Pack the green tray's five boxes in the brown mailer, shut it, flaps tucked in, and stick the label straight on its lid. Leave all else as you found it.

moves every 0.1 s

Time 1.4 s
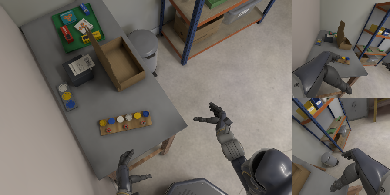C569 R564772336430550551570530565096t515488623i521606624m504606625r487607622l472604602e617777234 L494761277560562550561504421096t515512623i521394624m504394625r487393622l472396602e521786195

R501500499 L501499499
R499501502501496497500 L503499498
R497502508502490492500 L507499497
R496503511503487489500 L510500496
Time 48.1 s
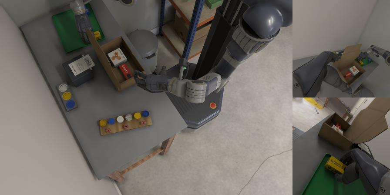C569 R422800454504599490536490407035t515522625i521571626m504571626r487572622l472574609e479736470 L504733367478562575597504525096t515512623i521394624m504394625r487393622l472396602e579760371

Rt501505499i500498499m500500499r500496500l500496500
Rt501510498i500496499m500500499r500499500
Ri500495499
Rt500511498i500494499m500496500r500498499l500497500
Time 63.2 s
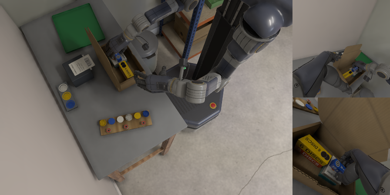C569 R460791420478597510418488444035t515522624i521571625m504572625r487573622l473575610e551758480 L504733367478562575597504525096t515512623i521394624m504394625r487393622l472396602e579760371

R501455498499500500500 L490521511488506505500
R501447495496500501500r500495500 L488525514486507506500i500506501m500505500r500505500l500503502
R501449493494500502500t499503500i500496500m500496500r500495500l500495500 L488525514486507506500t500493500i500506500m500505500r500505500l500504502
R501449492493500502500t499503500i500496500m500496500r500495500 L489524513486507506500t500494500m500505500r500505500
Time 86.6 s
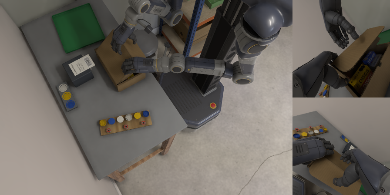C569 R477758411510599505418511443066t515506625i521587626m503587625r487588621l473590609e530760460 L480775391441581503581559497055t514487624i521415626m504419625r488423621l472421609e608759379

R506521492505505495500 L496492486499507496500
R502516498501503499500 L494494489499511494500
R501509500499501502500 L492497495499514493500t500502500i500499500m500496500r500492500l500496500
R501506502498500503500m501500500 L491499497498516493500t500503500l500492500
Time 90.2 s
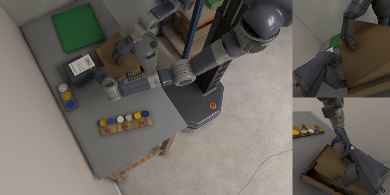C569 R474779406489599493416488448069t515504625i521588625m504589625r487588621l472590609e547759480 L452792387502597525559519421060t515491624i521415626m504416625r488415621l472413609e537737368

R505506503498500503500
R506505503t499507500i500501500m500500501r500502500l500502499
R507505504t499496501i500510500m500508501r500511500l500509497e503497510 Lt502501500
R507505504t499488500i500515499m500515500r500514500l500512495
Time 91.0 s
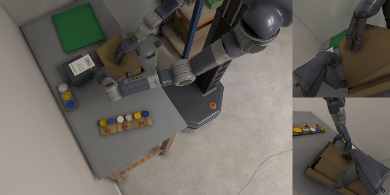C569 R478781409487599492416485448096t515490624i521607624m504611625r487604622l472602603e551756487 L452792387502597525559519421061t515491624i521415626m504416625r488415621l472413609e538737368

R507505503m500500499
R507507503i500495502m500497500
R508510504i500493502m500495500 L502488500500499500500t500501500
R508512504i500492503m500493501 L502471499500498501500t500499500m500501500r500501500
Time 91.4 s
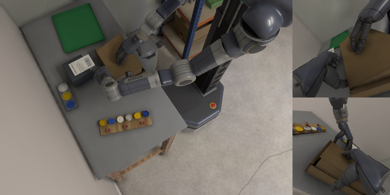C569 R479784410487599491416484448096t515489623i521609623m504612624r487607621l472603603e553755490 L452789387502597525560519422061t516492624i521415626m504416625r488415621l472413609e538738368

R508513504501500499500i500491503m500492501r500497501 L505468499500493502500t499491500i500509500m500509500r500505500l500509500
R507513504i500490503m500491502 L512477500500487503500t499495500i500502500m500501500l500506500
R506510503i500490503m500490502 L517486501500483503500t500482498i500509499m500504499r500505500l500505500
Rm500489503 L518490501501482503500t500496500i500505500m500505500r500505500l500503500
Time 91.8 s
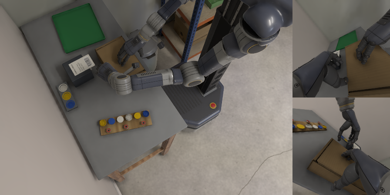C569 R481787410486599491416483448096t515490623i521605624m504610624r487604622l472603603e555753492 L456780387494597524571521433049t515484624i521420626m504419625r488420621l472420609e549748371

Ri499492502m500489502r500501500 L517492501501483504500t500497500m500504500r500505500
Rt500501501i499494502m500491502 L517492501501483504500m500504501
R499492501500499500500t500512501i500489501m500488501r500492500l500493503 L517492501501483503500t500491499i500505499m500501500
R494475502499498501500t500515501i500488500m500487500r500489500l500491504 L517492502500483503500t501478495i500511498m500504499
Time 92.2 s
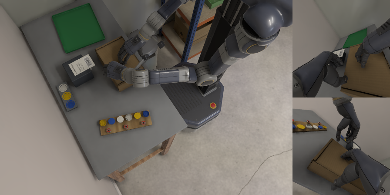C569 R481785411486599491417483447087t515494624i521594627m504598626r487601622l472599605e555753492 L464776387482596522586526457035t515476624i521428625m504425625r488425621l472423610e565756375

R483470502497496505500t500512501i500492499m500489500r500490499 L517492502500483504500t500502500i500499500m500501500
R471480503494493509500t500506500i500495499m500489500r500490499l500494503 L517492502500483504500
R463489503492492512500i500491500m500488500r500489500l500488503 L513494501501487503500
R460492504491493513500t500500498i500490500m500488500r500488500l500482502 L506497501
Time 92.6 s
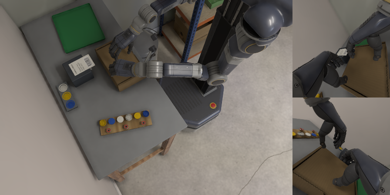C569 R467776411474594480426467441065t515504625i521584626m504584626r487587622l472587609e554755490 L469773388472595517592531477039t515480624i521426625m504426625r488425621l472423610e578760378

R458495504490496513500t500507499i500490500m500488500r500488500l500486501 L501500500500499500500
R457498504489499514500t500510500i500488500m500488500r500488500l500490499 L500500500
R458499505489502514500t500510500i500494500m500494500r500489500l500496500
R460501505490505514500t500511500i500494500m500495500r500495500l500496500
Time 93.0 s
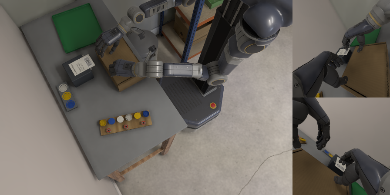C569 R447775412456583465435444449043t515514625i521572626m504572626r487573622l472574609e550756487 L469773388473595517592531477040t515481624i521426625m504426625r488425621l472423610e578760378

R462504503491507513500t500511500r500496500
R464506502492508513500t500503499i500495499m500497499
R474504501494507509500t501515497i500490497m500495498
R490502501t500502500i500498500m500499500
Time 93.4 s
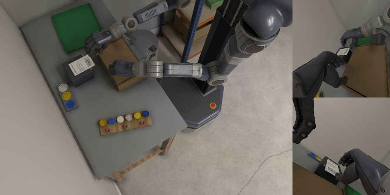C569 R433777413442572462440430461031t515522624i521567625m504568625r487570622l472572609e543758485 L469773388473595517592531477040t515481624i521426625m504426625r488425621l472423610e578760378

R500500500t501513498i500496499m500497500
R502499500500500501500t500497501i500506501m500502501
hold
hold
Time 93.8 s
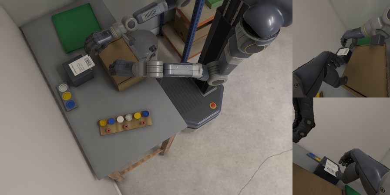C569 R432777413440571462440429462028t515526624i521569625m504569625r487570622l472572609e543758486 L469773388473595517592531477040t515481624i521426625m504426625r488425621l472423610e578760378

R501501499501500499500 Li500501500m500501500
R497508496503500497500 Lt500496500i500505500m500505500r500505500l500504500
R493515493504500494500
R493516493503500495500 Lt500496500i500505500m500505500
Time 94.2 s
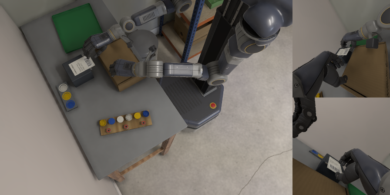C569 R431781411444575465437434460030t515525624i521570625m504569625r487570622l472572609e542759480 L469773388473595517592531477034t515478624i521429625m504429625r488429621l472425610e578760378

R494513495 Lt500496500i500505500m500505500r500505500l500504500
R495509496501500499500 Li500505500m500505500l500504500
R495506497 Lt500497500i500505500m500505500r500505500l500504500
R494504497 Lt500496500i500505500m500505500r500505500l500505500
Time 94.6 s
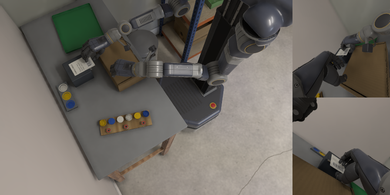C569 R427786409446577466435436458030t515525624i521570625m504569625r487570622l472572609e540760474 L469773388473595517592531477024t515474624i521436626m504436625r488434621l472430610e578760378

R494502495 Li500505500m500505500r500505500l500505500
Lt500496500i500506500m500505500r500505500l500506500
R500500499 Lt500496500i500506500m500505500r500505500l500506500
Lt499496500i500506500m500505500r500505500l500506500
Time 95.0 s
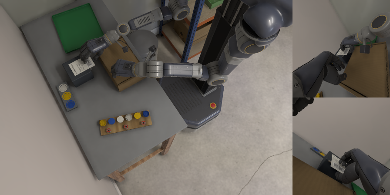C569 R426787408446577466435436458030t515525624i521570625m504569625r487570622l472572609e540761470 L469773388473595517592531477013t516470624i521442626m504442625r488441621l472438610e578760378

Rt500504500i500496500m500495500r500495500l500495500 Lt499496500i500506500m500505500r500505500l500506500
Lt500496500i500506500m500505500r500505500l500506500
Rt500504500i500496500m500495500r500495500l500495500 Lt500496500m500505500r500505500l500506500
Rt500503500i500496500m500495500r500495500l500494500 Lt500495500i500503499m500504500r500505500l501505500
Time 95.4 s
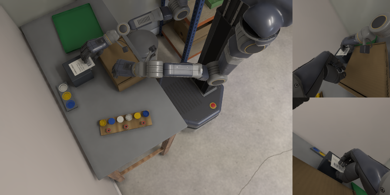C569 R426787408446577466435436458021t515529624i521566625m504564625r487565622l472567609e540761470 L469773388473595517592531477002t515465624i521448626m504448626r488447622l472445610e578760378

Rt500503500i500496500m500495500r500495500l500494500 Lt500495500
Rt500503500i500496500m500495500r500495500l501494500 Lt500495500
Rt500503500i500496500m500495500r500495500l501494500 Lt500495500
Rt499503500i500496500m500495500r500495500l500494500 Lt500495500
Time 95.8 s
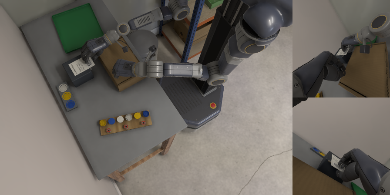C569 R426786408446577466435436459013t516531624i521561625m504559626r487559622l473560610e540761470 L469773388473595517592531477000t515460625i521449625m504449625r488449622l473447610e578760378

R501499500t499504500i500496500m500500499r500495500l500494500 Lt500496498i500503499m500501499
Ri500496500m500500499r500495500l500494500 Lt501491496i499506498m500503498
Rt500505500i500496500r500495500 Lt501492497m500502499
Rt500499500i500495500r500496500 Lt501497499i499503499m500501500
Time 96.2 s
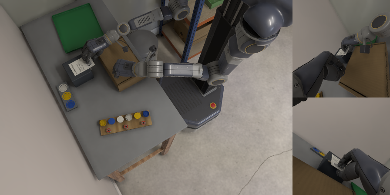C569 R426786408446577466435436458010t515532625i521557626m504559625r487554622l472553610e540761470 L469773388473595517592531477000t515458624i521449625m504451625r488449622l473447610e578760378

Rt500505499i500499500m500499500r500499499l500501500
Rt501509497i500498498m500498499 Lt501497499i500503499
hold
Rt501509498i500496499m500498500
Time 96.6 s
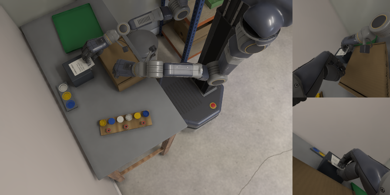C569 R426786408446577466435436458006t515536623i521557625m504558625r487554621l472554610e540761470 L469773388473595517592531477000t515459624i521449625m504451625r488449622l473447610e578760378

Ri500495499m500497499r501498499l500499500
Ri500494498
Rt500506499i499494498m500496499
R501500500t500507498i499493497m500496498
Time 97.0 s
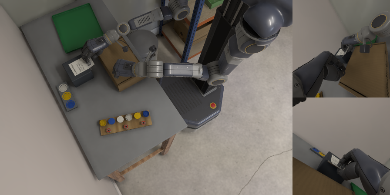C569 R426786408446577466435436459003t515539623i521556625m504557625r488554621l472553610e540761469 L469773388473595517592531477000t515459624i521449625m504451625r488449622l473447610e578760378

R501499500
R501497500t501508497i500491497m501495498r500498499
R501494500
R501493500
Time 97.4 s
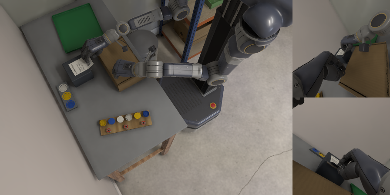C569 R425784408446577466435436458000t515541623i521555625m504555624r488553621l472553610e540761469 L469773388473595517592531477000t515459624i521449625m504451625r488449622l473447610e578760378

R502495501r500498499
Ri499492497m500496498r500501500l500499500
hold
Ri499492497r500499500
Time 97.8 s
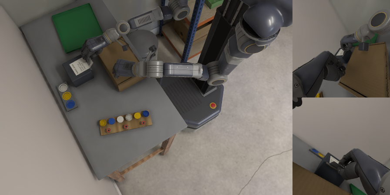C569 R426784408446577466435436458000t515542622i521553625m504554624r488554621l472552610e540761470 L469773388473595517592531476000t515459624i521449625m504451625r488449622l473447610e579760378

R501499500m500497499r500499500
R501497500 L501500500
R501493500t501506498r500498499e500494499 Le501494501
R501490500r500500501e500489499 L501500500e503490501
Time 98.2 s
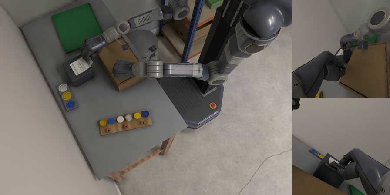C569 R426782408446577466435436458000t515542622i521553625m504554624r488553621l472552610e540760469 L469773388473595517592531477000t515459624i521449625m504451625r488449622l473447610e579759378

R502488500e500487500 Le503487500
R502486500e500486500 L502501500e504487500
R502483500r500499499e500484499 Le504485500
R502481499e500482499 Le504483500
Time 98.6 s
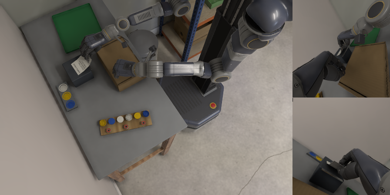C569 R426775408446577466435436458000t515542622i521553625m504554624r488553621l472552610e540754470 L469773388473595517592531476000t515459624i521449625m504451625r488449622l473447610e581753378

R501480501e500481499 Le503481500
R502480499e500480499 Le503480500
R501479501e500480499 Le503480499
R502478500e500480499 Le502480499
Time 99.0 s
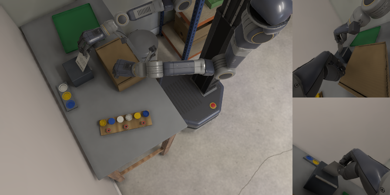C569 R426766408446577466435436458000t515542622i521553625m504554624r488552620l472552610e540745470 L469773388473595517592531477000t515459624i521449625m504451625r488449622l473447610e583745378

R502478500e500480499 Le501480500
R501479500e500480499 Le501480500
R502480500e500480499 Le500480500
R502482500e501481499 Le499481500
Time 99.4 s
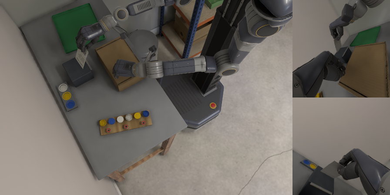C569 R426758408446577466435436458000t515542622i521553625m504554624r488552620l472552610e540736470 L469773388473595517592531477000t515459624i521449625m504451625r488449622l473447610e583736378

R501484502e500483499 L501499500e499483500
R502486498e500486499 Le499486500
R501488500e500489499 Le499489500
R502491499t501505499m500496498e500492499
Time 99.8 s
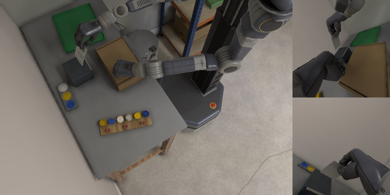C569 R426752408446577466435436458000t515542622i521553625m504554624r488552620l472552610e540730470 L469773388473595517592531477000t515459624i521449625m504451625r488449622l473447610e583729378

R501494501e501495499 L501498500
Re501498498
R502498500 L501499500
hold
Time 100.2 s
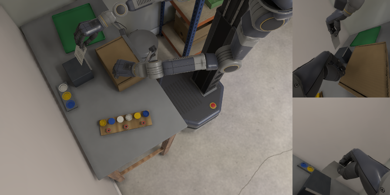C569 R426751408446577466435436458000t515541623i521553625m504553624r488552620l472552610e540728470 L469773388473595517592531477000t515459624i521449625m504451625r488449622l473447610e583728378

hold
hold
R511499501
R522499501
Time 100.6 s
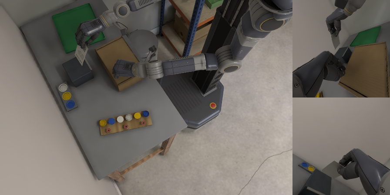C569 R427751408446577466435436458000t515541623i521553625m504553624r488552620l472552610e540728473 L469773388473595517592531477000t515459624i521449625m504451625r488449622l473447610e583728378

R528499502
R531500502
R534501499499500500500
R536504499499500501500
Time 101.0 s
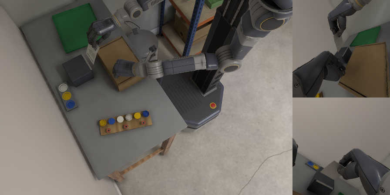C569 R440752410445577466435436459000t515541623i521553625m504553624r488552620l472552610e548726482 L469773388473595517592531476000t515459624i521449625m504451625r488449622l473447610e583728378

R537508499499500502500
R538513499498500502500
R537516500497499503500e532489496
R536518501497499503500e529489496
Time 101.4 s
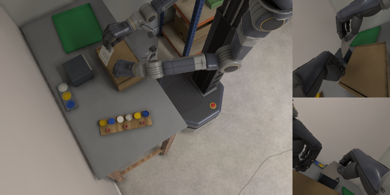C569 R457758410442573463438432461000t515541623i521553625m504553624r488552620l472552610e564721481 L469773388473595517592531477000t515459624i521449625m504451625r488449622l473447610e583728378

R535519500497500503500t501506498i499492497m500496498l500499500e524489496
R525514500498500503500
R511506500
hold
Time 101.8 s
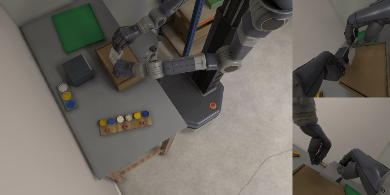C569 R466762410440570462441429463000t515541623i520552625m504553624r488552620l472551610e571718480 L469773388473595517592531477000t515459624i521449625m504451625r488449622l473447610e583728378

R500500501
hold
R499500499501500500500
R495502497502501500500
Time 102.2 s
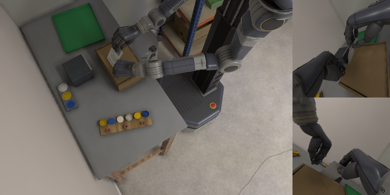C569 R465763410440571462440429462000t515541623i520552625m504553624r488552620l472551610e571718480 L469773388473595517592531477000t515459624i521449625m504451625r488449622l473447610e583728378

R493504496
R493504496501501501500
R495506497
R498507499
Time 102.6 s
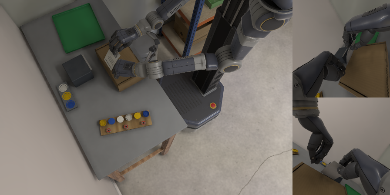C569 R462766408439571464440429462000t515541623i520552625m504553624r488552620l472551610e568720477 L469773388473595517592531477000t515459624i521449625m504451625r488449622l473447610e583728378

R505508502
R512508506
R515509508 L498501508
R514511508 L493505520
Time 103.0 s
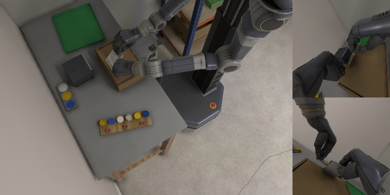C569 R466769411439571464440429462000t515541623i520552625m504553624r488552620l472551610e570719478 L468774390472595517592531477000t515459624i521449625m504451625r488449622l473447610e583728378

R512513507 L489507528
R510514506 L488508530
R508515506 L488508529
R508516505 L489509528
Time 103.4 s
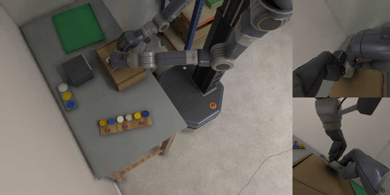C569 R470775413439571464440429462000t515541623i520552625m504553624r488552620l472551610e571718479 L463777401473595517592531476000t515459624i521449625m504451625r488449622l473447610e577727380

R507517503 L492512522
R506517503 L496515512
R504512502 L499514504
R502505501 L501510501
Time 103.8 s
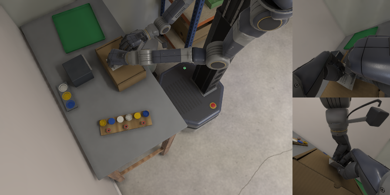C569 R472783414439571464440429462000t515541623i520552625m504553624r488552620l472551610e569719478 L460784407472595517592531477000t515459624i521449625m504451625r488449622l473447610e572726381

L501505500500500500500
Lt501492497i499506498m500502499
L502504500t502487496i499509497m501503499
hold
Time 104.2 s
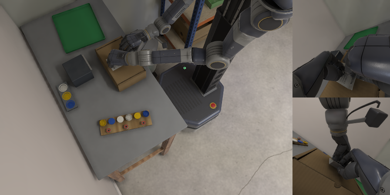C569 R472783415439571464440429462000t515541623i520552625m504553624r488552620l472551610e569719478 L460784407472595517592531477000t515456623i521448626m504451625r488449622l473447610e572726381

Lt501489496i499509497
Lt502489496i499509496
Lt501490496
R501500500
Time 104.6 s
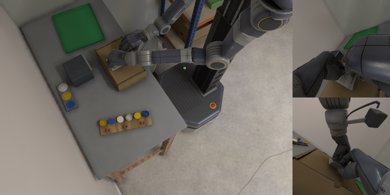C569 R472783415439571464440429462000t515541623i520552625m504553624r488552620l472551610e569719478 L460784407472595517592531477000t515456623i522448626m505451625r488449622l473447610e572726381

Rt501507498i500491496
Lt502489496
hold
hold
R499499499t501505499i500494498m500497499
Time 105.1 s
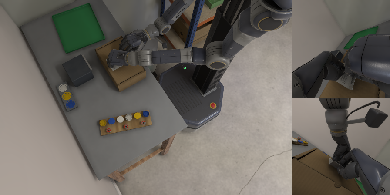C569 R472783414439571464440429462000t515541623i520552625m504553624r488552620l472551610e569719478 L460784407472595517592531477000t515456623i522448626m505451625r488449622l473447610e572726381

R497498498t500501500i500498500m500499500
R496497498t500499500i500501500m500501500r500501500l500501500
R496497498t500497500i500502500m500502500r500503500l500503500
Rt500496500i500504500m500504500r500504500l500504500
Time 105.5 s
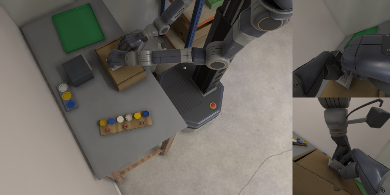C569 R470782414439571464440429462000t515540623i521554625m504554625r488553620l472552610e568720477 L460784407472595517592531477000t515456623i522448626m505451625r488449622l473447610e572726381

R499499500t500495500i500506500m500505500r500506500l500506500
Rt500492501i500507500m500506500r500507501l500508500
Rt500491501m500505500r500506501
Rt500490501r500504501l500507500
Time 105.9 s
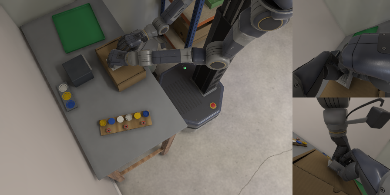C569 R470781413439571464441429462010t515535623i521560625m504560624r488560621l472560610e568720477 L460784407472595517592531477000t515456623i522448626m505451625r488449622l473447610e572726381

R501501500t500491501i500502500
Rt500492502m500501501r500501500
Rr500501500
Rt500496501
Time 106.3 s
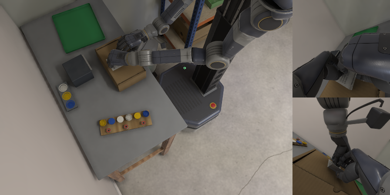C569 R470781413439571464440429462019t515528624i521562625m504562625r488562621l472565610e568720477 L460784407472595517592531477000t515456623i522448626m505451625r488449622l473447610e572726381

hold
Rt500499500
Rt500500501
Rt500501501
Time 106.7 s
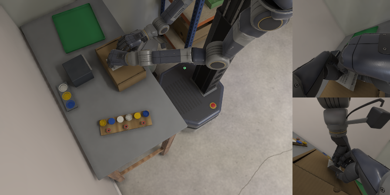C569 R470782413439571464440429462021t515526625i521562625m504562625r488563621l472565610e568720477 L460784407472595517592531477000t515456623i522448626m505451625r488449622l473447610e572726381

R502501501t500502500
R504502502t500502500 L502502501500500499500
R504502502
Rt500501500
